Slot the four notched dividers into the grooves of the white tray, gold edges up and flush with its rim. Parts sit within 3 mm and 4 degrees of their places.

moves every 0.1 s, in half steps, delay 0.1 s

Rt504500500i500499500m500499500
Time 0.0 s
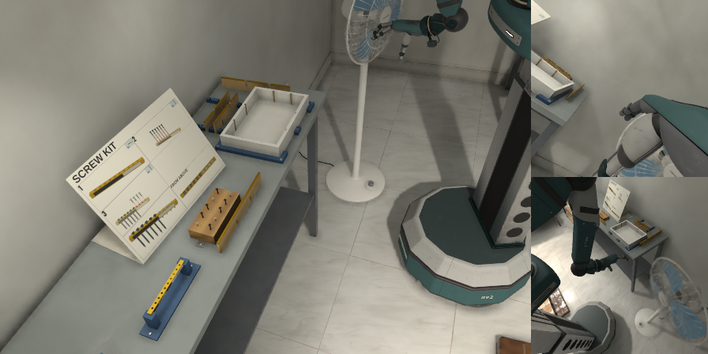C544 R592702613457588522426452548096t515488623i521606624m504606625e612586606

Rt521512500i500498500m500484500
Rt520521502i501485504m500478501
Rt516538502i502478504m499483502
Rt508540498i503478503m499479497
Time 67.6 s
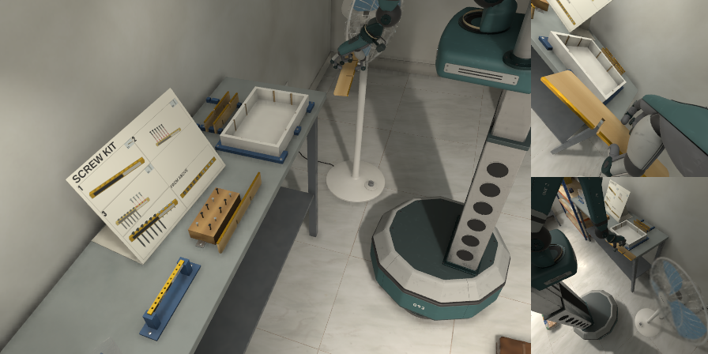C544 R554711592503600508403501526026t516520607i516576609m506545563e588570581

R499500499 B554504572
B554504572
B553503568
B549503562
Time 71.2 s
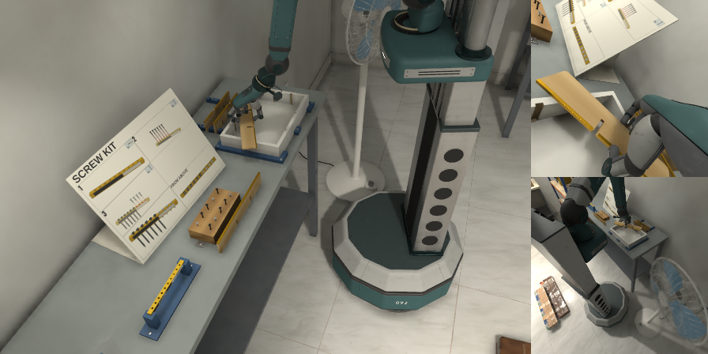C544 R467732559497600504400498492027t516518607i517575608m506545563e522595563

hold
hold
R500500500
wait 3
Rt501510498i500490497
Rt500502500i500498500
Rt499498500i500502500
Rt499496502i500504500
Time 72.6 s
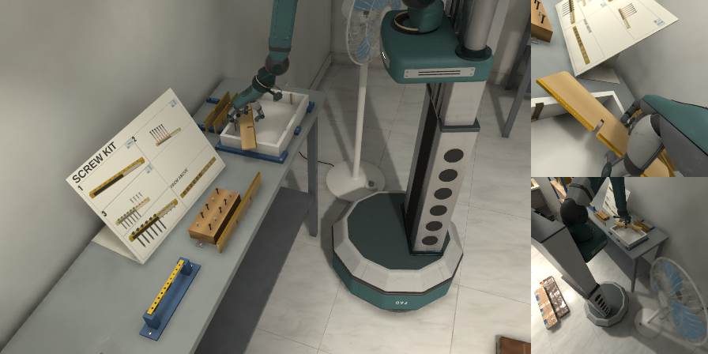C544 R467732559497600504400498492038t515511613i516584615m506544566e522595563

Rm500500506
hold
Rt500500499
Rm500500501
Rm500500501
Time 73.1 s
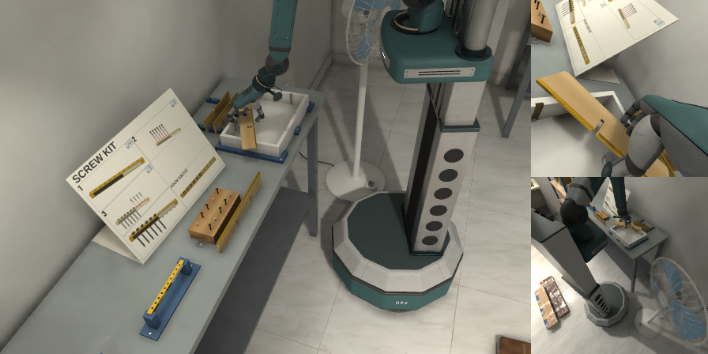C544 R467732559497600504400498492039t515510614i515584615m506543574e522595563

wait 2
R500490500
R500476500
R503460500
R503452500
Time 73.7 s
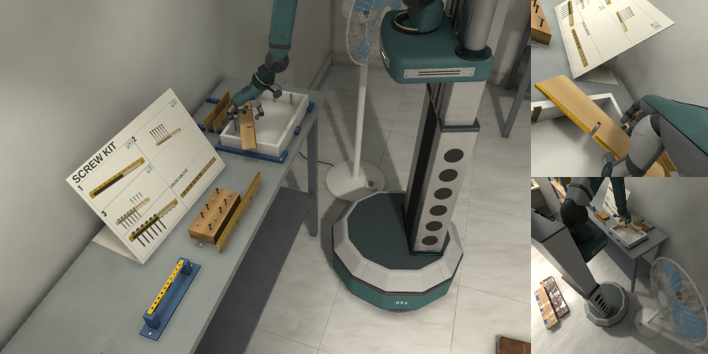C544 R467729559497600504400497492039t515510614i515584615m506543574e523593563

R500456500
R500464500
R497476500
R500486500
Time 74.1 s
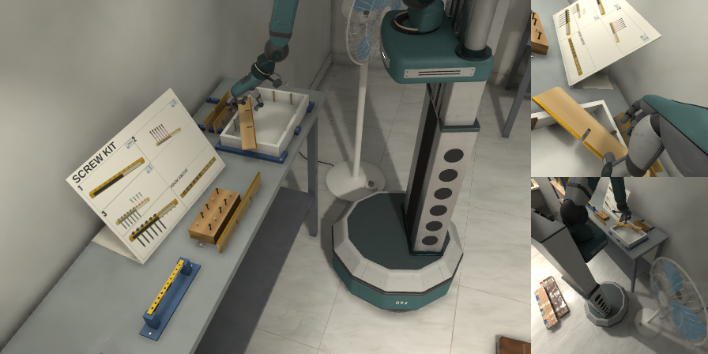C544 R467719559497600504400497492039t515510614i515583615m506543574e527585564

hold
R500498500
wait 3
Rt505511502i505495503m499499493
Rt506519502
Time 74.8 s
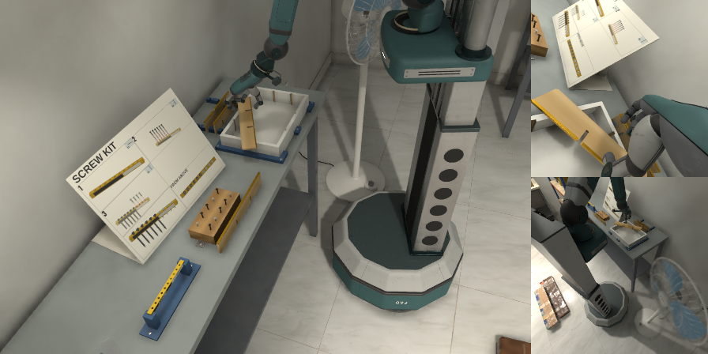C544 R467718558497600504400498492039t515510614i515583615m506543574e528584564

Rt506519502i504495503m499499494
Rt505513501i504494503m500498495
Ri503494502m500498496
Rt502502501i502494502m500498497
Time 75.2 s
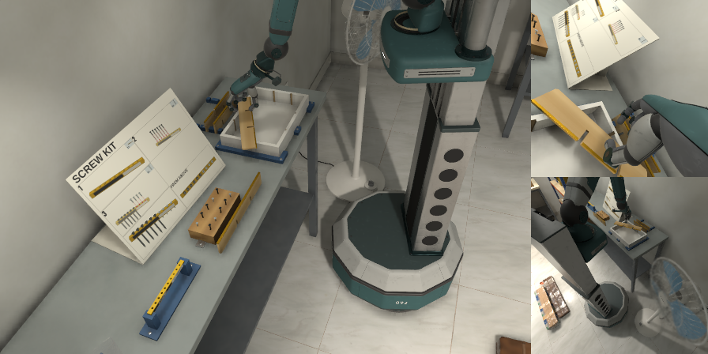C544 R467718558497600504400498492017t522529616i520578619m505542567e528584564

Rt502502501i501494502
Rt503501503i500494502
Rt506499504i500494502
Rt507497504i500494501
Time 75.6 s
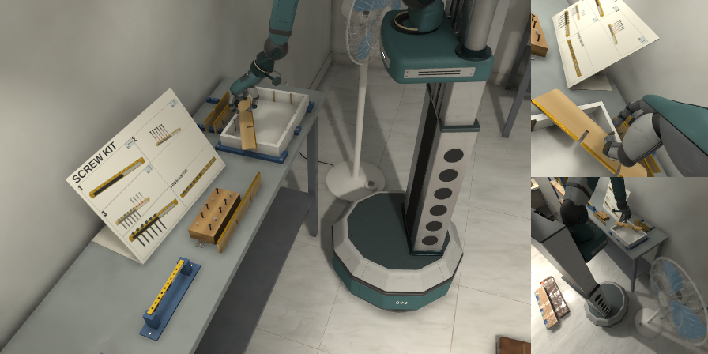C544 R467718559497600504400498492009t525532618i523570622m505540564e528584564

Rt507495503i500494501
Rt506495503i499494501
Rt502496502i499494500
Rt505497500i499494500
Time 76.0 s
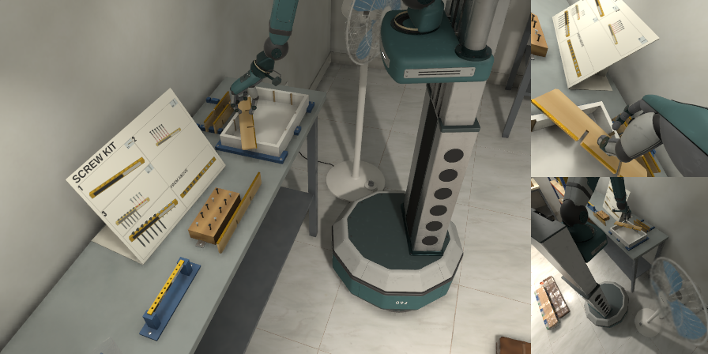C544 R467718559497600504400498492010t533527623i523563623m505540564e528584564

Rt505498500i499494500
Rt505499500i499494500
Rt505500500i499494500
Rt505500499i500494500
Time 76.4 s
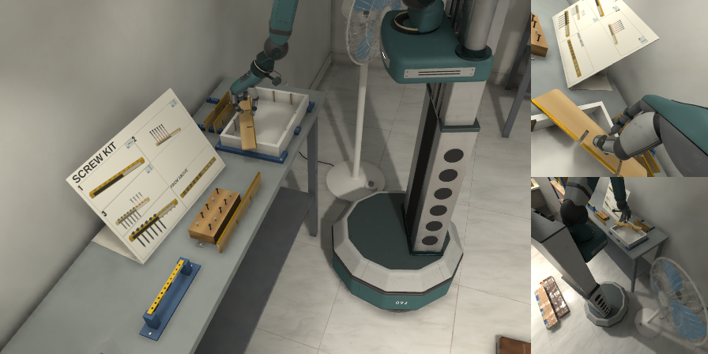C544 R467718558497600504400498492010t538524623i521556624m505540564e528584564

Rt505500498i500497500
Rt505500498i500500501
Rt505500499i500503502
Rt505500499
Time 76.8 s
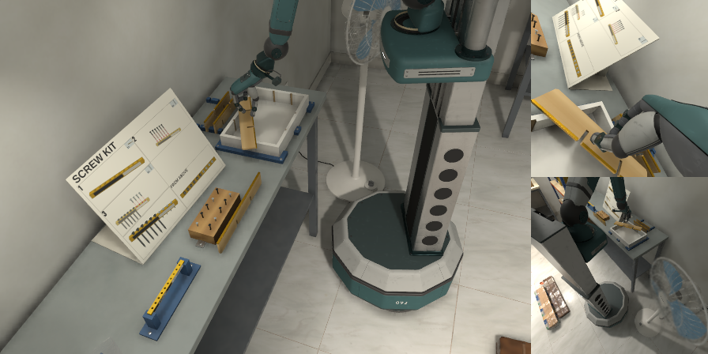C544 R467718558497600504400498492007t544524622i521552624m505540564e528584564

Rt505500499
Rt505500499
Rt505500499
Rt501500500
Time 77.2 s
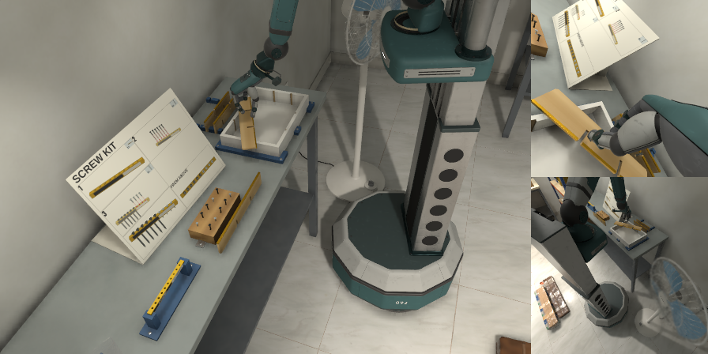C544 R467718559497600504400498492009t549524621i521554626m505540564e528584564

Rt505501498
Rt505501498
hold
Rt504500498
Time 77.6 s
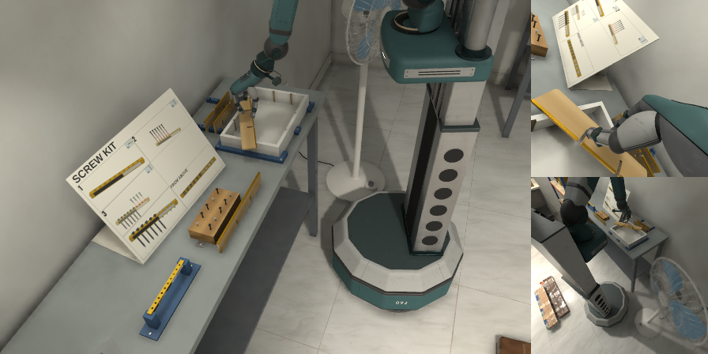C544 R467718558497600504400498492008t555525619i521554626m505540564e528584564

Rt504500498
Rt505500498
Rt505501498
Rt504501498
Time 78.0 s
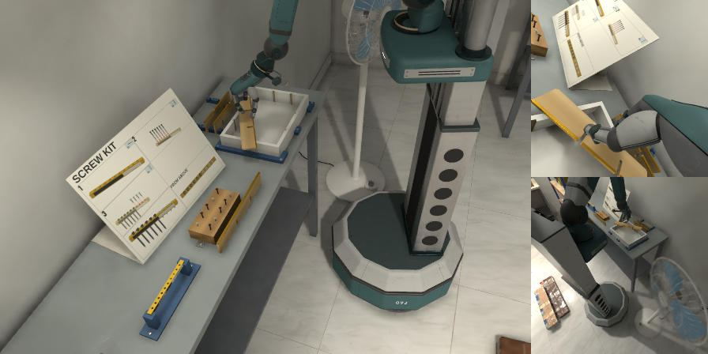C544 R467718558497600504400498492008t560525617i521554626m505540564e528584564

Rt504501498
Rt503501498
hold
hold
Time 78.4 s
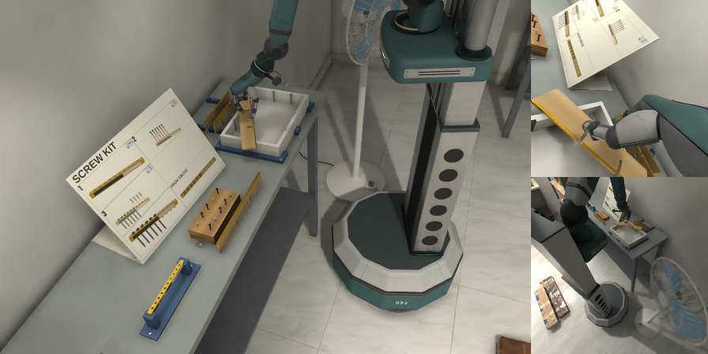C544 R467718558497600504400498492006t566526614i521554626m505540564e528584564

R503500500494508497500
R506502503489516494500
R509504503480528492500
R511504503474538489500
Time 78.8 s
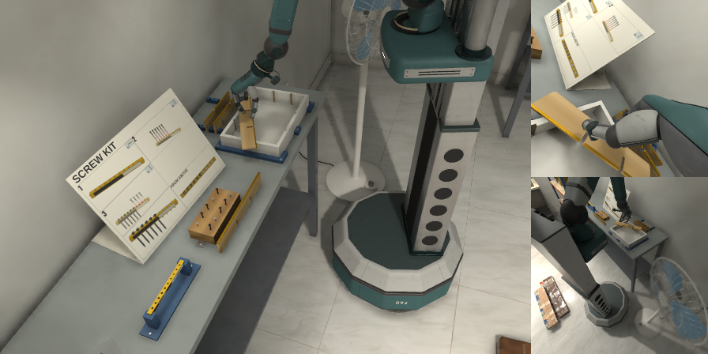C544 R468719559500600498400500500006t566526614i521554626m505540564e528584564

R516504504467550485500
R516504504464558482500
R517504503464562482500
R517504503466564481500
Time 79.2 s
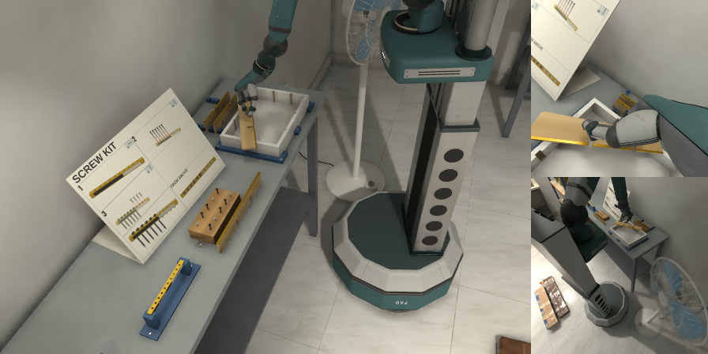C544 R471719558506596472408516536006t566526614i521554626m505540564e528583565

R516504501467566482500
R513502501470566482500
R513500501472568480500
R511500500473568482500
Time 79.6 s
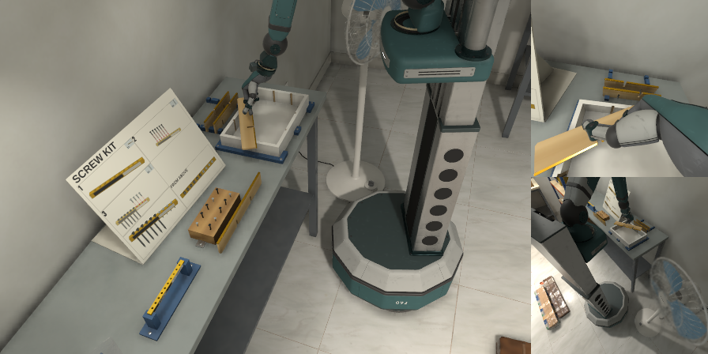C544 R474720557498586448439540569006t566526614i521554626m505540564e529583566

R510500498476570482500
R510500498479570482500
R508498500481570482500
R506498500483570480500
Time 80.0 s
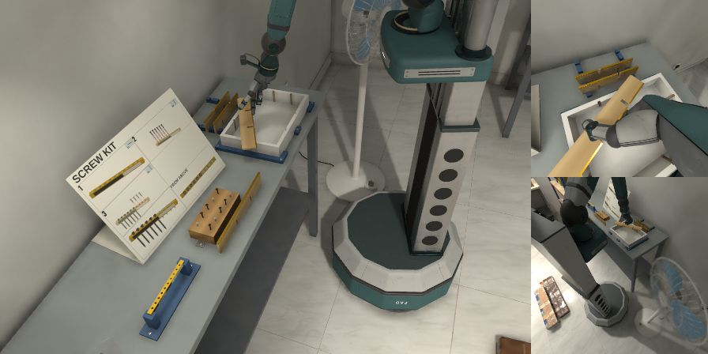C544 R476719556479577440486559580006t566526614i521554626m505540564e529582565

R503500500486572480500
R503500500487572482500
R503502500490572482500
R500502503494572483500
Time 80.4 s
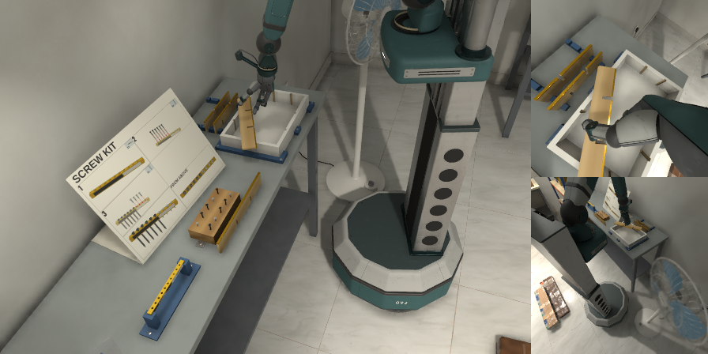C544 R476719556458575449536565567006t566526614i521554626m505540564e529582563

R500504503497562483500
R499506501498546487500
R499512501500528492500
R500514500500514497500
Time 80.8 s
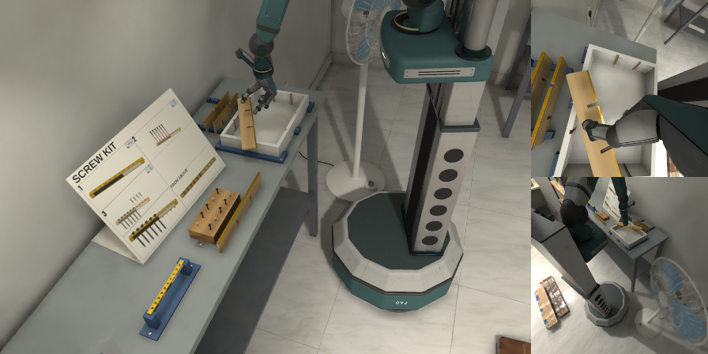C544 R476720557449579467566561544006t566526614i521554626m505540564e528584562

R500510500
hold
hold
hold
hold
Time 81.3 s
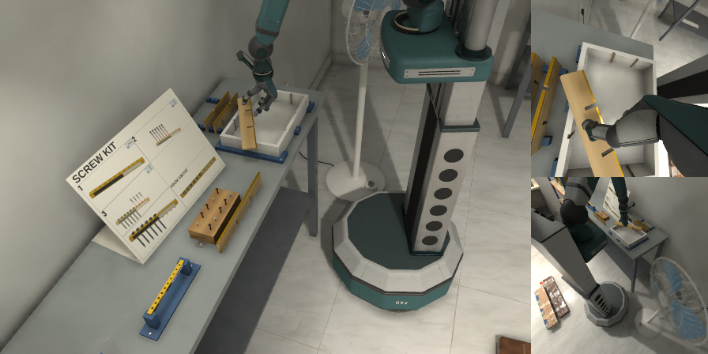C544 R476722557448580469568561541006t566526614i521554626m505540564e527585561

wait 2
R500510500t500501500
R503520500500502497500
R503524500
R500524500500500500500
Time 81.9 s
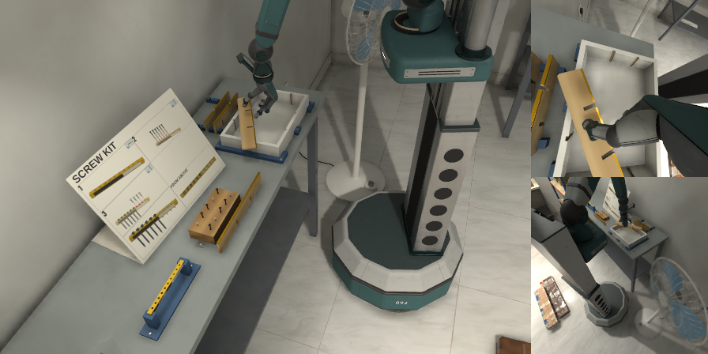C544 R476725557449580469569560541006t566527614i521554626m505540564e526587561

R500522500
R497518500
R492516500
R487516499
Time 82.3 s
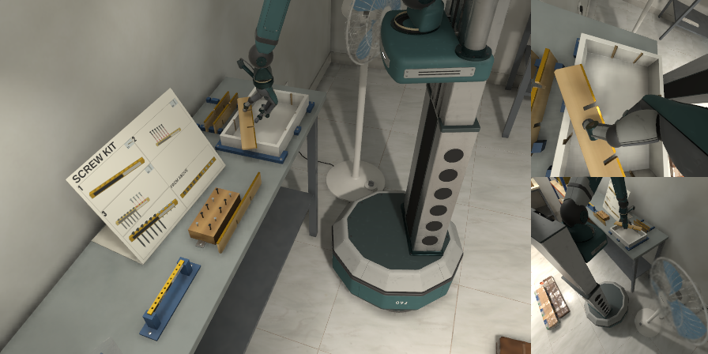C544 R475730557449580469569560541005t566527614i521554626m505540564e524591561

R483512497
R482506499
R487494499
R494482500
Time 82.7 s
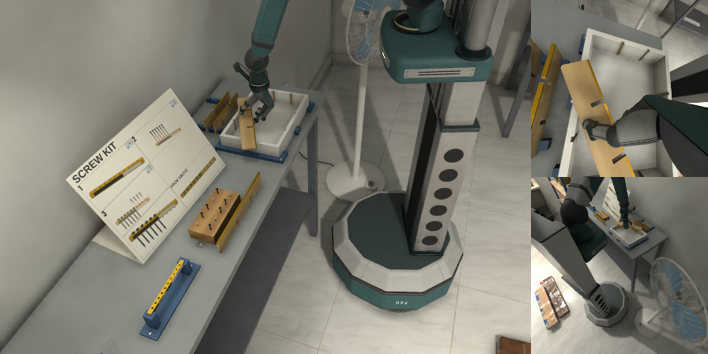C544 R472732557449580469569560541005t566527614i521555626m505540564e522594561

R497478500
R497480500500498500500
R494480500500490500500
R493480501500478500500
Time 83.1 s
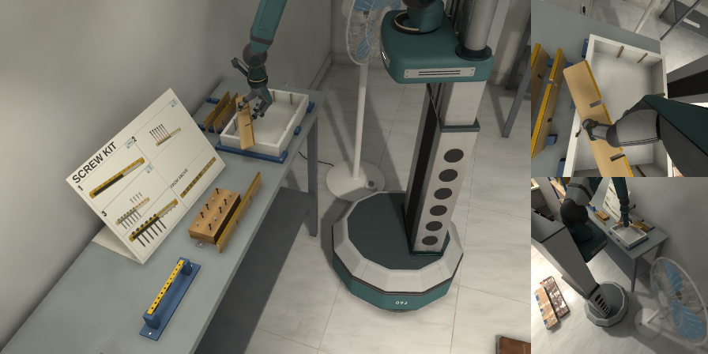C544 R471727557449580468568560542005t566527614i521555626m505540564e523592561

R492482503500464500500
R489486503500454500500
R486488503500446500500
R483488503500440500500
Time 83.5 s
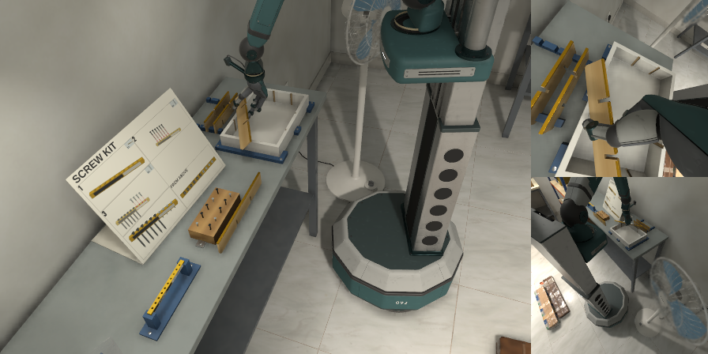C544 R469724557460580455553560560005t566527614i521555626m505540564e524590562

R484490504500438500500
R487494504500440500500
R486498503500448500500
R487504502500458500500
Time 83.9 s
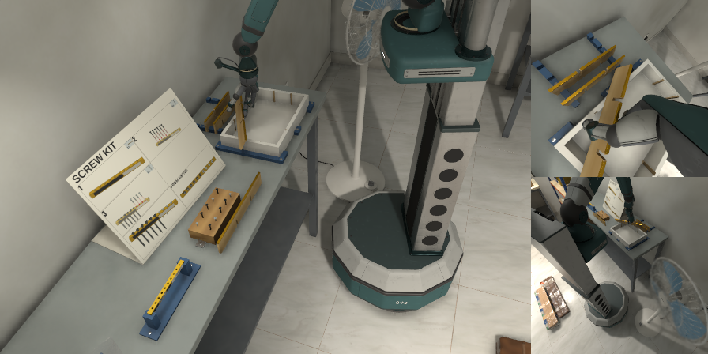C544 R467722557484580442522560577005t566527614i521555626m505540564e524590565

R492506500500472500500
R494504500500484500500
R499502496
R500500492
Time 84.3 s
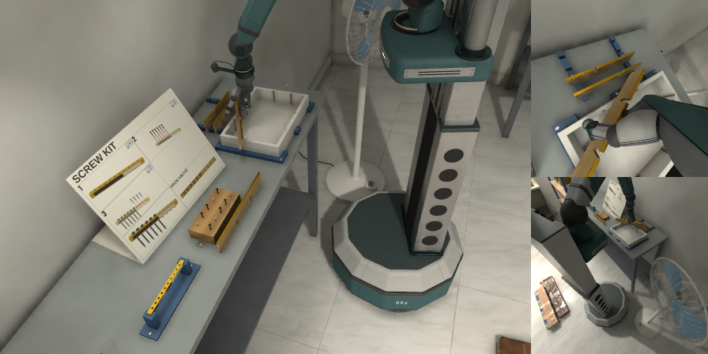C544 R466723557496580440507560580005t566527614i521555626m505540564e523593565

R501500487
R501500487
R501500490
R501500493
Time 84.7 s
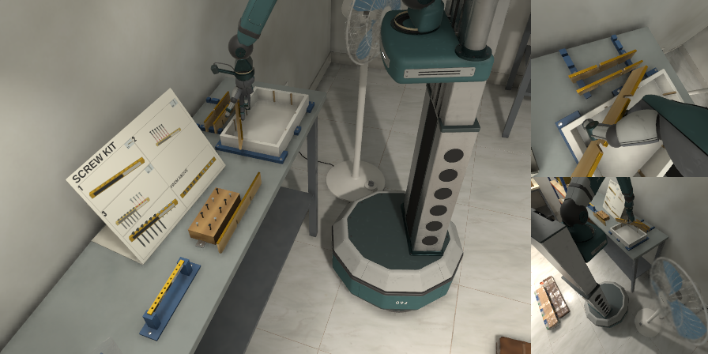C544 R466723555496580440507560580005t566527614i521555626m505540564e523593564

hold
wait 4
Rt499494501i500497499m500500505
Rt495512501
Rt495515500m501500506
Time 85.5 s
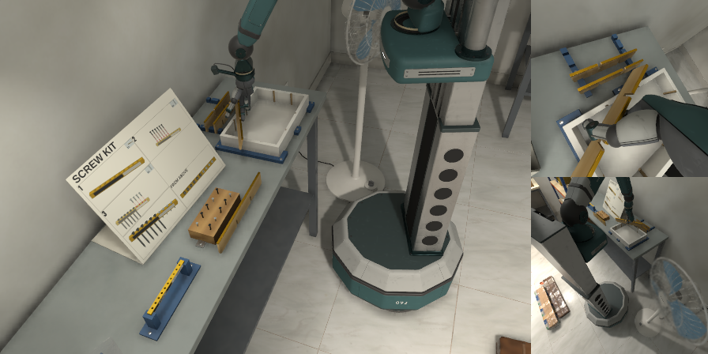C544 R466723554495580440507560580006t566527614i521554626m505540565e523593564

Ri500499499m501501506
Rt496516498i500499499m500501506
Rt496514497i500499499m500501506
Ri500498498m500501506
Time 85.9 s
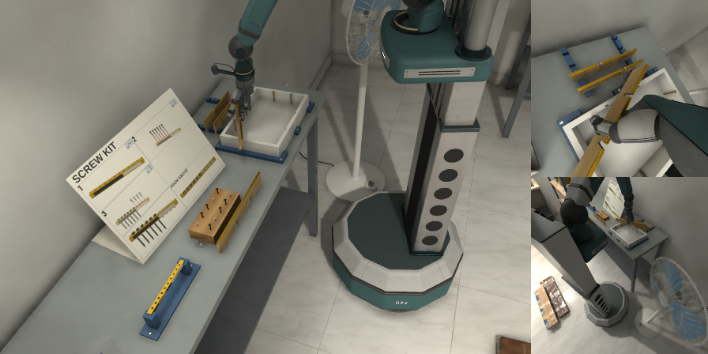C544 R466723554495580440507560580000t561542614i521551624m506541573e523593564

Rt498507498i500498498m500501506
Ri500497498m500501505
Ri500496498m500500504
Ri500496498m500499503
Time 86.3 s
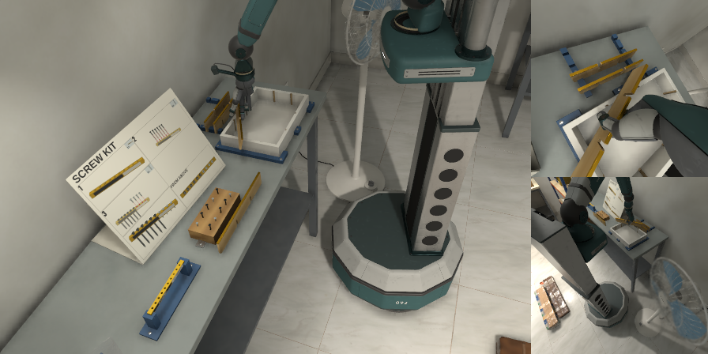C544 R466723554495580440507560580000t558553611i521549622m506542580e523593564

Rm500499503
Rt488505501i499498498m500499503
Rt488504502m500499503
Rt488504501i500499498m500499503
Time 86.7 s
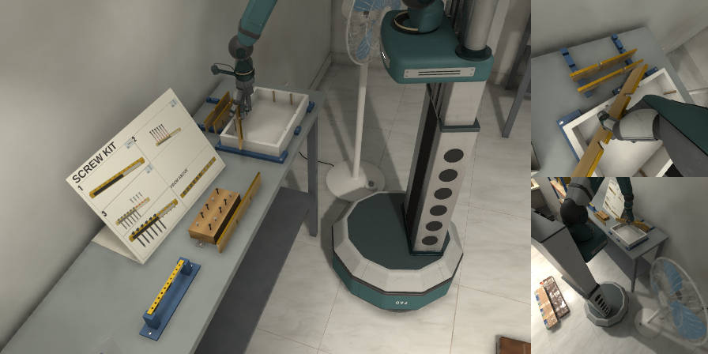C544 R466723554495580440507560580000t556554612i521545620m506541584e523593564

Rt488503501i500498498m500499503
Rt488502501i500498498m500499503
Rt489501501i500497497m500500503
Rt488499502m500500503
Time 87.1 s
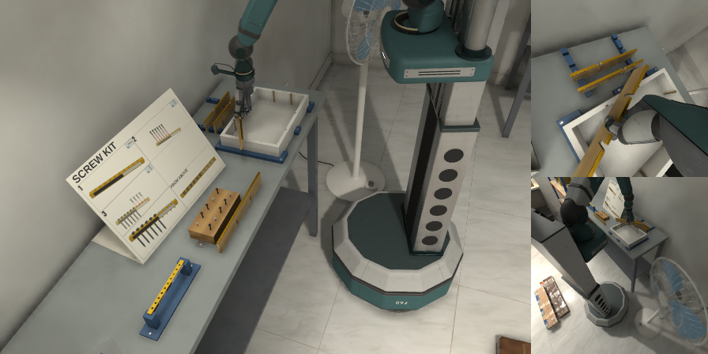C544 R466723554495580440507560580000t542558614i520543618m506539588e523593564

Rt488497503i500497497m500500503
Rt488496503i499496497m500499503
Rt489496503i499497498m500499503
Rt490496503m500500503
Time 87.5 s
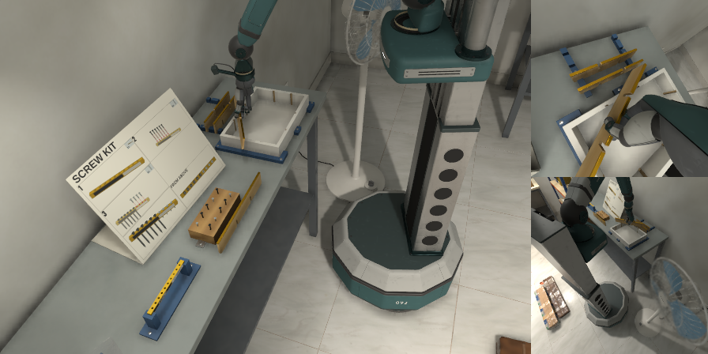C544 R466723554495580440507560580000t541555614i521542616m506539591e523593564

hold
hold
R501486501500496500500
R503474503500490500500
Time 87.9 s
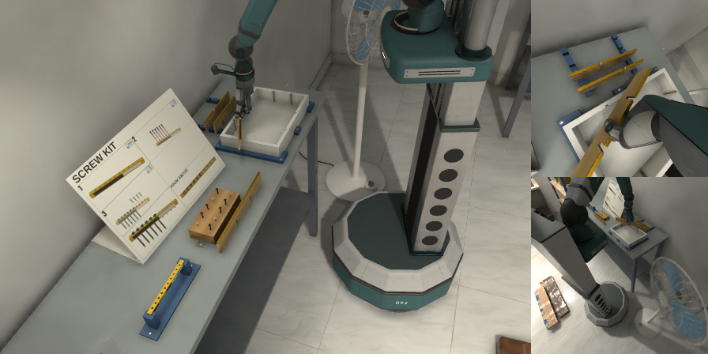C544 R466723554495580440507560580000t539554614i519541616m506539594e523593564

R509476506500474500500
R511484508500458500500
R514490511500442500500
R517494514499430501500
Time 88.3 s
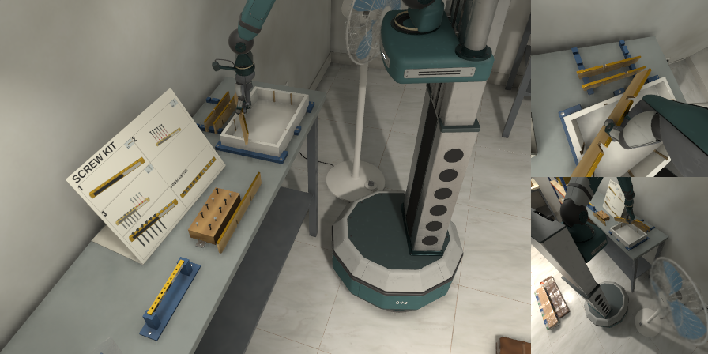C544 R468719555507580440492560579000t539554614i519541616m506539594e525589565

R516498515499428501500
R516500515500428500500
R517500514500426500500
R517500514500426500500
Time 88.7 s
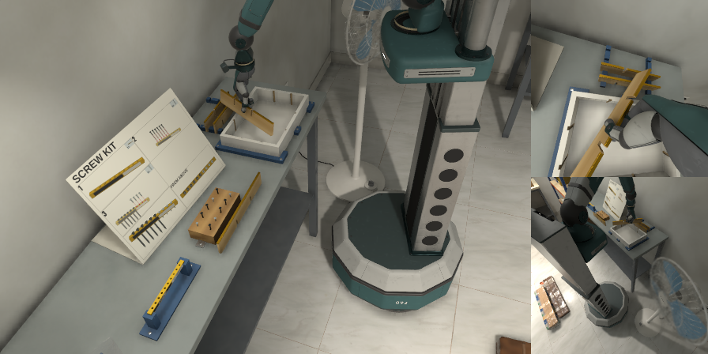C544 R473718559536580452453560564000t539553614i519541616m506539594e525589567

R519500513500428500500
R519500513500428500500
R519498513500428503500
R521498513500426503500
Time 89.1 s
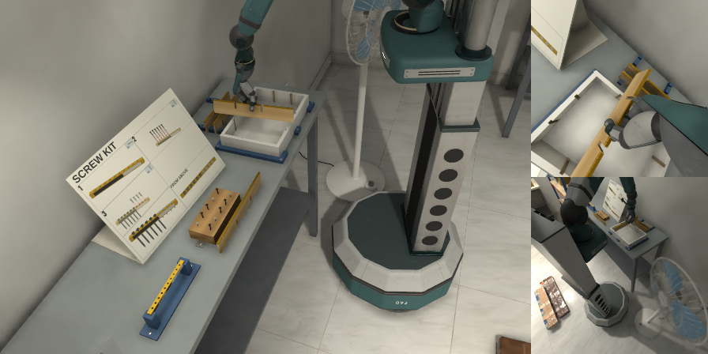C544 R477718562556580477426560530000t539554614i519541616m506539594e525589568

R524500510500426500500
R523500508500428500500
R523500508500428500500
R524498507500426500500
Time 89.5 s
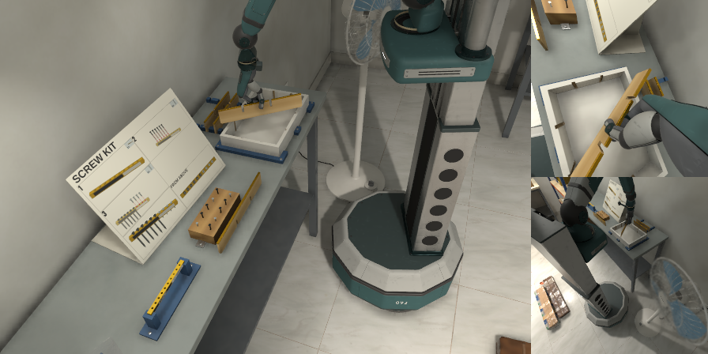C544 R482718566558581510421559487000t539554614i519541616m506539594e526587567

R526500505500426500500
R525500503500430500500
R521502501500440500500
R516504501500454500500
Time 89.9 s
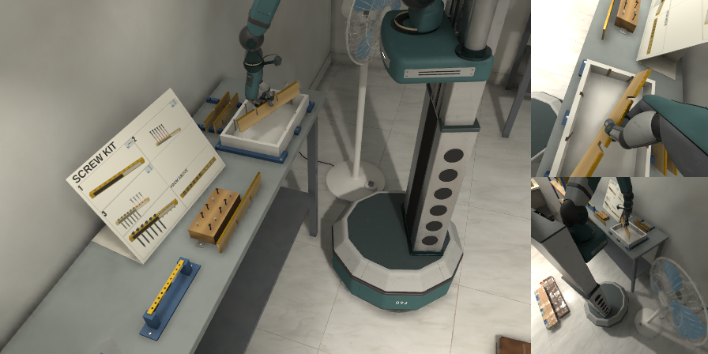C544 R487718568544581540439559448000t539553614i519541616m506539594e527585566

R510508501500470500500
R506510500500484500500
hold
R500502500
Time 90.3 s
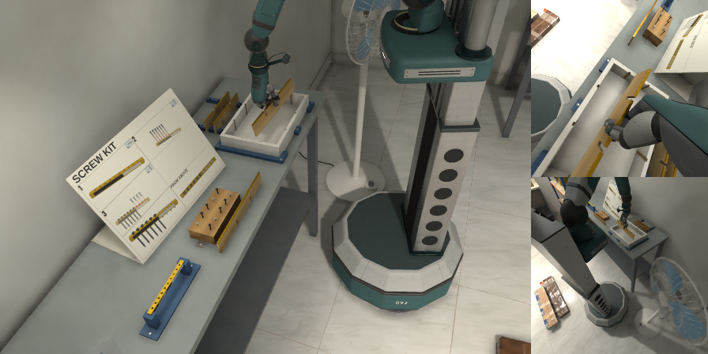C544 R489720569533581550454559434000t539553614i519541616m506539594e528584565

hold
hold
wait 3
R503504497500492503500
R506508494500486503500
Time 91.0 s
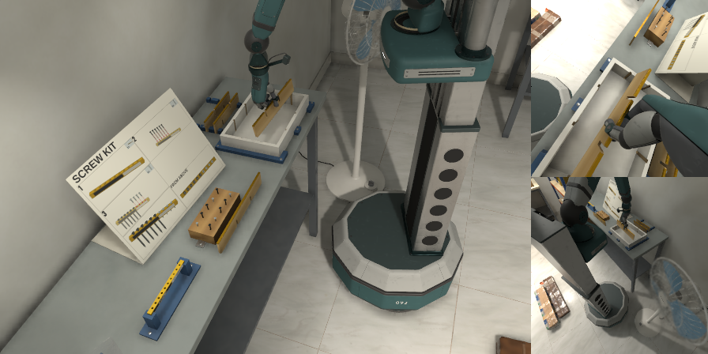C544 R489720569532581550454559434000t539553614i519541616m506539594e527585565

R506508494500488503500
R504508496500492500500
R503510500500496500500
R500510500
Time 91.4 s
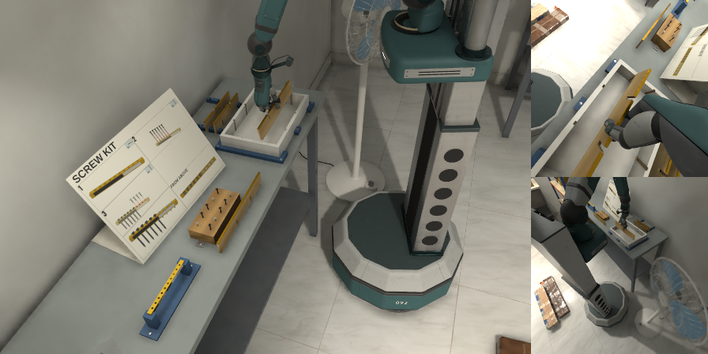C544 R490722568527581552459559430000t539553614i519541616m506539594e527585564

R500508500
R500506500
hold
R499502501
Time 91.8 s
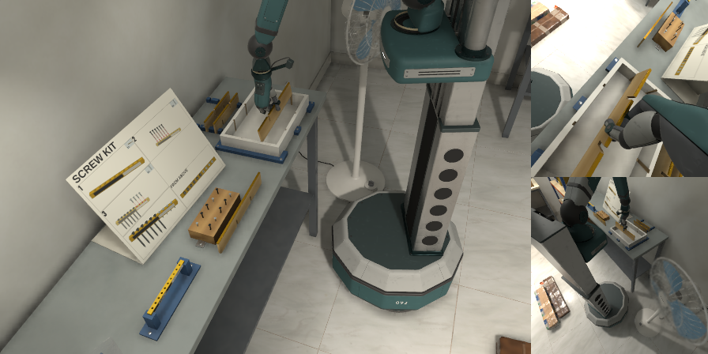C544 R490724568526581552459559430000t539553614i519541616m506539594e526586564

hold
R499502501
hold
R501500501
